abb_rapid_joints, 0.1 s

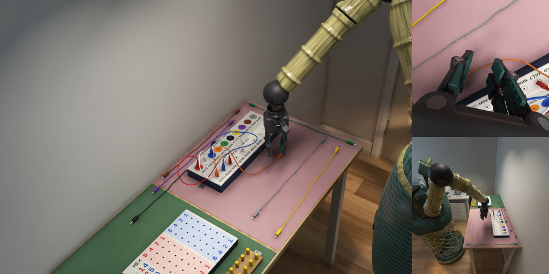R joints 154 30 14 125 -42 -44 97, 583 -247 108, -4 8 -100, 88 47 1, 36. Torso joints 521. Base. Camera 189 974 1270, 37 -67 -65, -90 -42 -9
MoveAbsJ [154.3,29.6,13.5,124.9,-42.0,-43.7,96.6], vmax, fine, tool0;
g_MoveTo 35.9;
Set_torso [520.7];
Set_base [0.0,0.0,0.0];

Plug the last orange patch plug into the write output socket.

MoveAbsJ [154.7,21.6,7.4,124.9,-37.0,-37.0,115.1], vmax, fine, tool0;
Set_base [-0.1,0.0,0.0];
